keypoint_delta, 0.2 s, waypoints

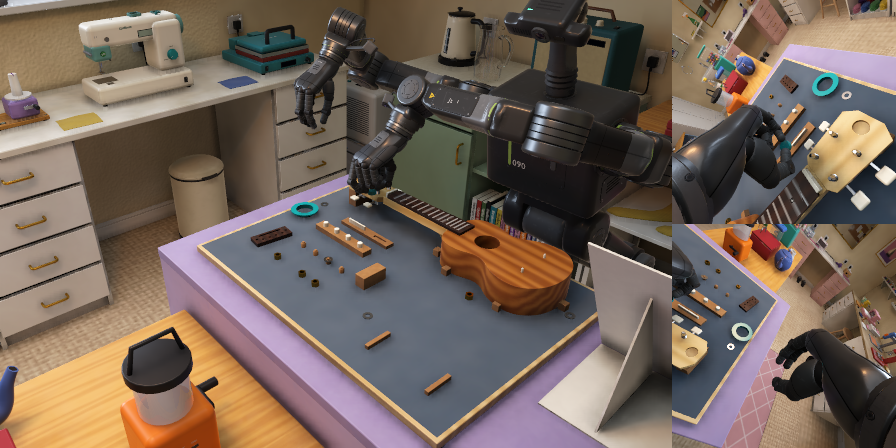R -48 508 1336, 0 100 0, -76 0 -65, 20, tips 15 29 125, 24 64 126, 6 64 125, -10 40 66, -21 39 60. L 70 593 1129, 4 99 -9, 92 0 40, 4, tips 18 -32 107, 18 -60 108, 6 -44 64, -10 -41 57, -21 -41 52. Base. Camera 686, 0 51 86, 100 1 0

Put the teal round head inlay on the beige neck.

R500500500496500496503500502t500500500i500500500m500500500r500500499l500500500 L490483568496499485502499493t500494498i501508496m500499499r500500499l500500500 B500500500
